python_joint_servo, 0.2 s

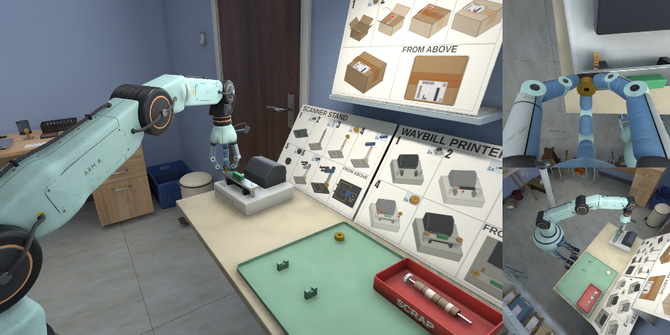R joints -26 54 36 -5 82 157, 597 289 105, 0 0 -100, -65 -76 1, 21, tips 0 -19 146, 16 9 146, -16 9 146. Torso joints 191. Base. Camera 32 -499 488, 60 70 -37, 75 -67 -5
arm.servo_j([-0.450, 0.935, 0.620, -0.084, 1.426, 2.733])
arm.gripper.move(0.021)
arm.move_thumb(0.000, -0.019, 0.146)
arm.move_index(0.016, 0.009, 0.146)
arm.move_middle(-0.016, 0.009, 0.146)
torso.move(0.191)
base.move(0.000, 0.000, 0.000)

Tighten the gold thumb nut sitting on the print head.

arm.servo_j([-0.450, 0.935, 0.619, -0.084, 1.426, 2.623])
arm.gripper.move(0.026)
arm.move_thumb(0.000, -0.022, 0.146)
arm.move_index(0.018, 0.011, 0.146)
arm.move_middle(-0.019, 0.010, 0.146)
